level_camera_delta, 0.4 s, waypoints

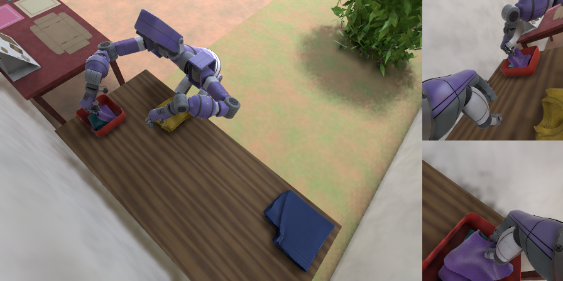R -615 1089 712, 3 100 4, -67 5 -74, 4, tips 16 32 125, 22 50 126, 4 51 127, -13 49 122. L -236 1004 600, -20 98 -3, 97 21 15, 32, tips 15 -24 124, 21 -70 125, 4 -71 125, -12 -71 122. Base. Camera 1196, 5 89 44, 100 -6 0

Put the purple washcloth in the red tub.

R492515490501500499496t504537483i496478488m501486492r500499499 L500500500500500500499t500501500i500500500m500500500r500500500 B500500500
